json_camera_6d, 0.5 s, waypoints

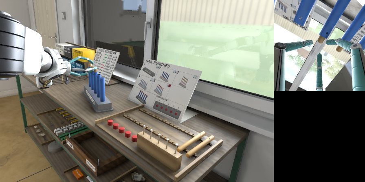R -269 -147 1212, 81 -11 58, -58 -31 75, 40, tips 0 -27 200, 23 13 200, -23 13 199. Base. Camera 509, 4 -94 -34
{"arm": {"position": [-0.269, -0.147, 1.212], "rotation": [-0.098, 0.945, 0.313, -0.584, -0.310, 0.751], "gripper": 0.040, "thumb": [0.000, -0.027, 0.200], "index": [0.023, 0.013, 0.200], "middle": [-0.023, 0.013, 0.199]}, "base": [0.000, 0.000, 0.000]}

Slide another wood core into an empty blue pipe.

{"arm": {"position": [-0.233, -0.154, 1.144], "rotation": [-0.223, 0.951, 0.214, -0.595, -0.307, 0.743], "gripper": 0.040, "thumb": [0.000, -0.027, 0.200], "index": [0.023, 0.013, 0.200], "middle": [-0.023, 0.013, 0.200]}, "base": [0.000, 0.000, 0.000]}
